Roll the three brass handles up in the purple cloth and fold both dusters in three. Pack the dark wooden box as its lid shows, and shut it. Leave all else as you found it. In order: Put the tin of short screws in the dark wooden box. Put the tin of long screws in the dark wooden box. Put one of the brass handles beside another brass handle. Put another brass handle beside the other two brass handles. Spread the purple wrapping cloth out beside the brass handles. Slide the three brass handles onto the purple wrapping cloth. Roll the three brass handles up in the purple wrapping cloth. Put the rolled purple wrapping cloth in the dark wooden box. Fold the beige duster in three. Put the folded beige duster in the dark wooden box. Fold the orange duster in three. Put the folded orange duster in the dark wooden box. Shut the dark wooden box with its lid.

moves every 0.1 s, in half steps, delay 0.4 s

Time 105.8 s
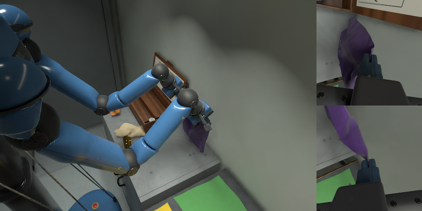C541 R554656403549582529573443538002e471656353 L530656448549582529573444538002e434649426

hold
hold
hold
hold
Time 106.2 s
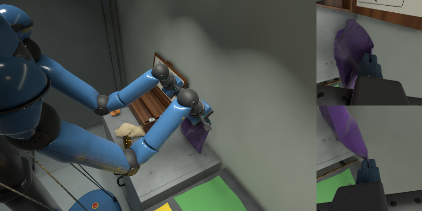C541 R554656403549582529573443538002e471656353 L530656448549583528573444538002e434649426

hold
hold
hold
hold
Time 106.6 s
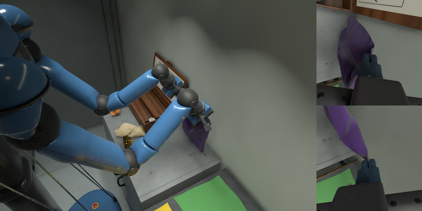C541 R554656403549582529573443538002e471656353 L530656448549583528573444538002e434649426

hold
hold
hold
hold
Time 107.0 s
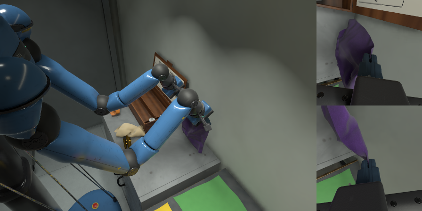C541 R554656403549582529573443538002e471656353 L530656448549583528573444538002e434649426

hold
hold
hold
hold
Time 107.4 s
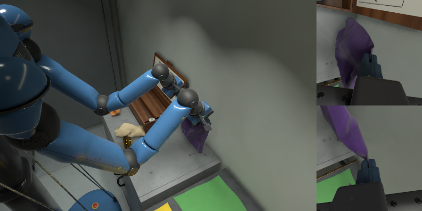C541 R554656403549582529573443538002e471656353 L530656448549583528573444538002e434649426

hold
hold
R493514488499500502500 L486514498499500502500
R485528475496500505500 L474528497496500505500
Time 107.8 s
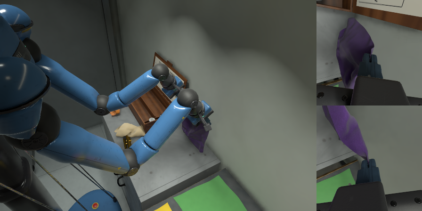C541 R554656403549582529573443538002e471656353 L530656448549583528573444538002e434649426

R477534470496500505500 L469534491496500505500
R474534474496500505500 L468534489496500505500
R469536476496500507500 L465536484496500507500
R466538480496500507500 L466536482496500507500
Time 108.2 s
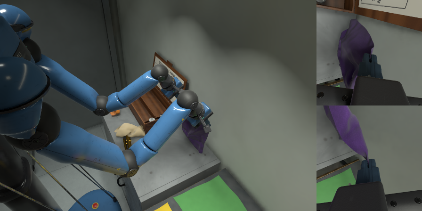C541 R553659400547584528574445538002e470658352 L528659448547584527574445538002e431651426

R464540479496500507500 L464538479496500507500
R463540477496500507500 L461540476496500507500
R459540476496500507500 L459540476496500507500
R459540476496500507500 L459540476496500507500
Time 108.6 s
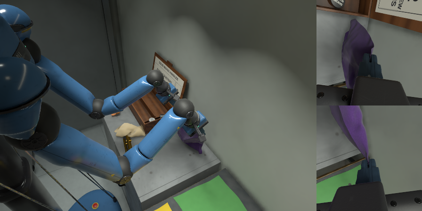C541 R546667395543586525577450540002e464662348 L520667445543586525577450540002e425655425

R459540476496500507500 L459540476496500507500
R459538476496500507500 L459540476496500507500
R459538477496500507500 L461538476496500507500
R461536478496500507500 L461538476496500507500
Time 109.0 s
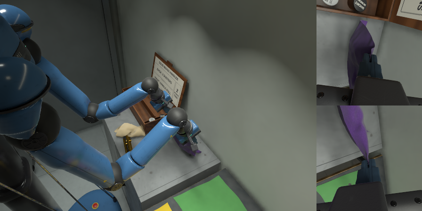C541 R537678389538590522580456541002e455666343 L510677439538590522580456541002e418660423

R463536479496500507500 L463536479496500507500
R465534477495500509500 L463534479495500509500
R464532479493500508500 L464532479495500509500
R466532480493500508500 L466532480496500507500
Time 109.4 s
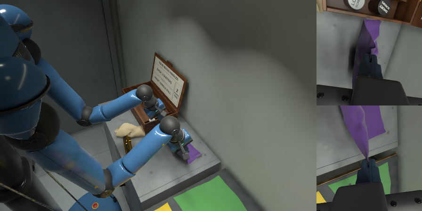C541 R529685384534592520581460542002e447669338 L503685434534592520582461542002e410664421

R466532480495500509500 L466530480495500509500
R466530480495500509500 L466530480493500508500
R466530480496500507500 L466530480493500508500
R466530480496500507500 L466530480496500507500
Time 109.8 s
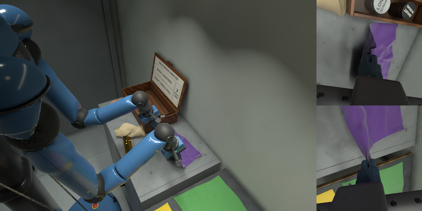C541 R521693380528595516584467544002e441670335 L495693429528594517584467544002e404666420

R466528482495500509500 L466530480496500507500
R466528482495500509500 L466528480495500509500
R464530479493500510500 L464528479495500511500
R463530477492500512500 L463530479492500512500
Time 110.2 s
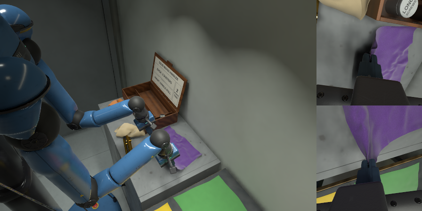C541 R513699375523597513585474545002e435671331 L487699425522597513586474545002e398668420

R466528480492500514500 L466530482492500514500
R473528484492500512500 L473528484492500514500
R488528492496500507500 L488528492
R502528501 L502528501
